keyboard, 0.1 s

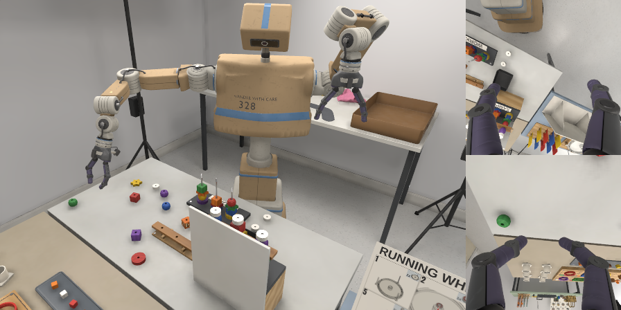R -523 712 1026, -22 90 -37, 85 0 -52, 47, tips 0 -32 146, 0 31 147. L 350 392 951, 0 100 -3, 100 0 -10, 126, tips 0 75 146, 0 -74 147. Base. Camera 1630, 1 49 87, 100 -1 0

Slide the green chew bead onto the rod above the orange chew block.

R> a21 f7 w2 e1
